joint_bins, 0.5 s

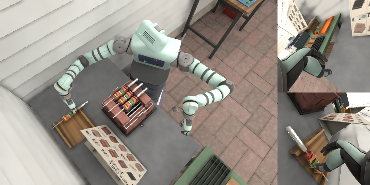R joints 47 61 0 81 105 -98 -26, 616 -428 92, 21 -23 -95, 54 84 -9, 36, tips 12 15 105, 20 64 106, 6 63 105. L joints 98 87 -60 113 109 -109 114, 562 308 229, -2 -6 -100, -88 -48 5, 24, tips 12 -21 105, 20 -57 105, 5 -58 105. Torso joints 132. Base. Camera 905 70 1295, -42 -7 -91, -28 96 6

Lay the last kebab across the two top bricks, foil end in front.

127 127 128 127 127 129 126 114 128 128 128 128 128 128 128 128 128 129 127 128 128 129 127 129 76 128 128 128 128 128 128 128 128 128 128 128 128 128
